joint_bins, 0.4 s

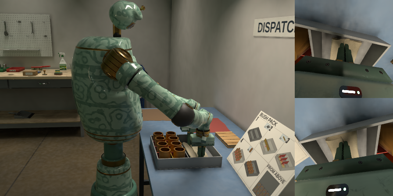R joints 55 19 -86 76 84 -89 -5, 435 -89 30, 0 0 -100, -100 -2 0, 3. L joints 43 20 -67 79 76 -101 -5, 428 108 28, 0 0 -100, 100 2 0, 2. Torso joints 480. Base. Camera 61 -1255 634, 9 97 -24, 100 -8 1

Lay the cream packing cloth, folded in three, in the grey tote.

133 122 132 111 152 116 117 0 134 123 132 114 150 117 122 0 128 128 128 128
